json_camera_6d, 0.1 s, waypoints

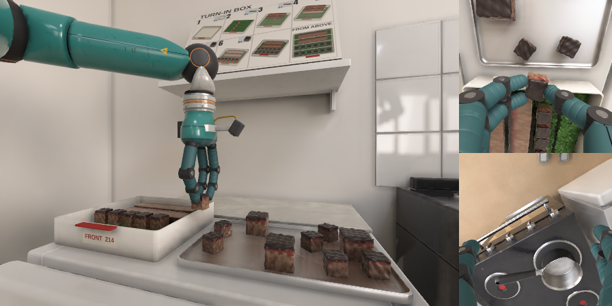R 351 -161 -35, 0 100 1, -69 0 72, 126, tips 0 -75 146, 12 74 147, -12 74 147. L -55 73 415, 1 100 0, -31 0 -95, 17, tips 0 18 145, 12 -17 146, -12 -16 146. Base. Head 46 0. Camera 1007, 0 -100 0
{"right": {"position": [0.351, -0.161, -0.035], "rotation": [-0.720, 0.003, -0.694, -0.694, -0.005, 0.720], "gripper": 0.126, "thumb": [0.000, -0.075, 0.146], "index": [0.012, 0.074, 0.147], "middle": [-0.012, 0.074, 0.147]}, "left": {"position": [-0.055, 0.073, 0.415], "rotation": [0.949, -0.006, -0.314, -0.314, 0.001, -0.949], "gripper": 0.017, "thumb": [0.000, 0.018, 0.145], "index": [0.012, -0.017, 0.146], "middle": [-0.012, -0.016, 0.146]}, "base": [0.000, 0.000, 0.000], "head": [0.801, 0.000]}

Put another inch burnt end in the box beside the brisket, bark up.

{"right": {"position": [0.351, -0.162, -0.035], "rotation": [-0.719, 0.000, -0.695, -0.695, -0.002, 0.719], "gripper": 0.126, "thumb": [0.000, -0.075, 0.146], "index": [0.012, 0.074, 0.147], "middle": [-0.012, 0.074, 0.147]}, "left": {"position": [-0.097, 0.071, 0.410], "rotation": [0.946, -0.010, -0.323, -0.324, -0.003, -0.946], "gripper": 0.014, "thumb": [0.000, 0.017, 0.145], "index": [0.012, -0.015, 0.145], "middle": [-0.012, -0.015, 0.145]}, "base": [0.000, 0.000, 0.000], "head": [0.801, 0.002]}
